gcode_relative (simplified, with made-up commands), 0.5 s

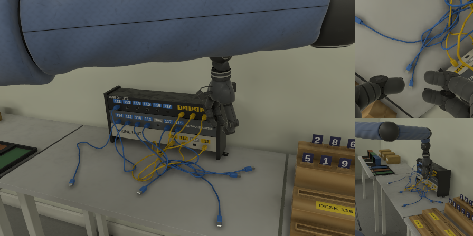R 687 -542 202, 9 -2 -100, 77 64 6, 27, tips 0 -25 159, 15 24 160, -15 24 160. Base. Camera -197 -680 624, 87 29 -39, 30 -95 -4

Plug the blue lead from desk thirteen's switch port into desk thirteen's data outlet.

G91 G1 X18.5 Y-21.4 Z-66.9 A-0.2 B0.9 C-19.9 S27.3
